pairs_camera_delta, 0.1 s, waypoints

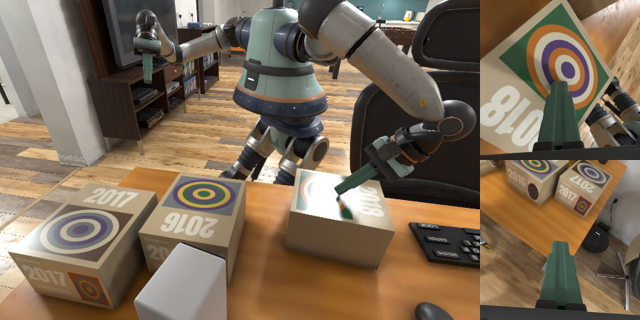R -286 -252 791, 12 95 -30, -93 0 -36, 0. L 227 64 568, -51 56 65, -49 -81 31, 0. Camera 1203, 2 -85 -52

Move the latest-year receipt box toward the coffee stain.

R: position x=+0 y=+1 z=-1 rotation rx=-0.2 ry=-0.2 rz=-0.1 grip=+1 | L: position x=+9 y=-16 z=+39 rotation rx=+0.9 ry=+2.4 rz=+1.8 grip=+1
